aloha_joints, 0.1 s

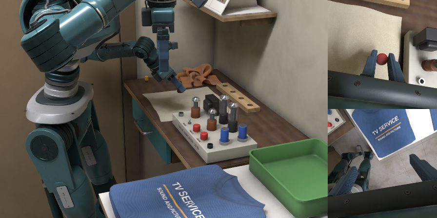R joints 104 76 -73 121 -70 113 -140, 330 -330 1209, 0 1 -100, 16 -99 -1, 110. L joints -26 27 -16 138 -15 -79 50, 325 264 901, 59 23 -77, 35 -94 -1, 23. Torso joints 490. Base. Camera 457 -1409 1567, -10 91 -41, 99 11 -1
[-0.451, 0.463, -0.278, 2.416, -0.261, -1.384, 0.879, 0.21, 1.807, 1.335, -1.279, 2.114, -1.228, 1.972, -2.445, 1.00, 0.490, 0.000, 0.000, 0.000]

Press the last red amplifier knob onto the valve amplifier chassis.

[-0.385, 0.383, -0.426, 2.418, -0.359, -1.444, 0.845, 0.00, 1.808, 1.334, -1.279, 2.113, -1.228, 1.972, -2.445, 1.00, 0.490, 0.000, 0.000, 0.000]
